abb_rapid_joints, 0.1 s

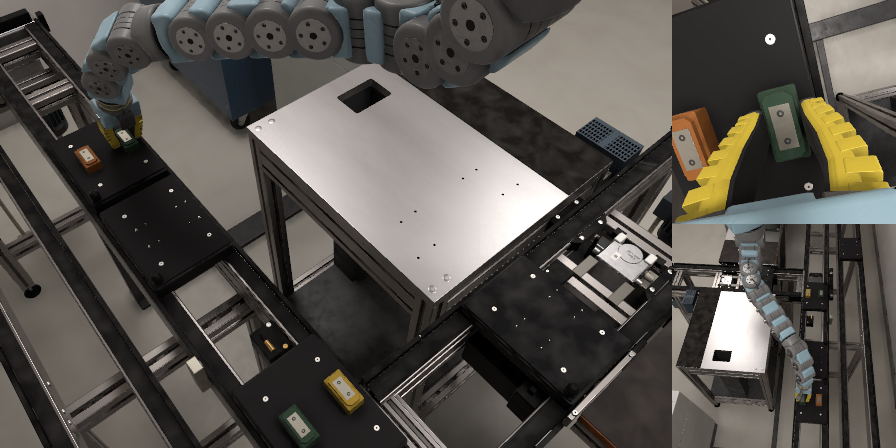R joints 37 27 -18 -2 -16 -21 -137, 832 -170 907, 22 -17 -96, -63 -77 0, 28. Torso joints 340. Base. Camera 185 653 1800, 13 -60 -79, -98 -20 -1
MoveAbsJ [36.5,27.2,-17.6,-2.2,-16.3,-20.7,-136.8], vmax, fine, tool0;
g_MoveTo 28.5;
Set_torso [339.5];
Set_base [0.0,0.0,0.0];

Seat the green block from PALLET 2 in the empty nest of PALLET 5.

MoveAbsJ [36.7,27.2,-17.7,-2.2,-16.3,-20.7,-136.7], vmax, fine, tool0;
g_MoveTo 19.1;
